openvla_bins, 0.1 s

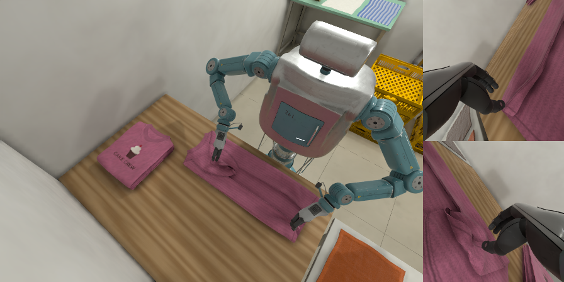R 27 78 1135, -20 75 63, -26 58 -77, 30, tips 15 24 124, 21 69 125, 4 69 125. L 371 359 952, -22 75 63, 87 -14 47, 30, tips 15 -24 124, 21 -69 125, 4 -70 125. Base. Camera 1864, 0 -56 -83

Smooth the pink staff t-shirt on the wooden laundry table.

126 130 126 134 125 122 81 128 128 128 128 128 128 128 128 128 126 129 127 130 139 132 80 128 128 128 128 128 128 128 128 128 128 128 128
